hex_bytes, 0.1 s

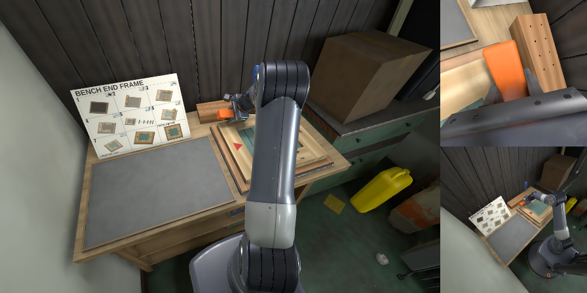R 46 584 709, -43 80 42, -16 -52 84, 42. Base. Head -20 49. Camera 679, 0 75 66, 100 0 0

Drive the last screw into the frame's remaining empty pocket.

7F5801800800800800B5F800800800800800
